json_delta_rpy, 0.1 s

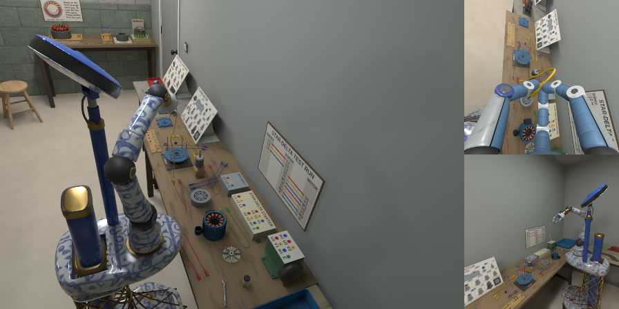R 263 329 627, 39 68 -63, 90 -42 10, 4, tips 0 -13 146, 6 6 143, -5 7 143. Base. Camera -32 -887 1302, 37 72 -59, 92 -38 11

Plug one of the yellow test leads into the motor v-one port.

{"arm": {"position": {"x": -0.2, "y": 0.1, "z": 12.1}, "rotation": {"roll": 0.3, "pitch": -0.1, "yaw": 0.0}, "grip": 0.11}}
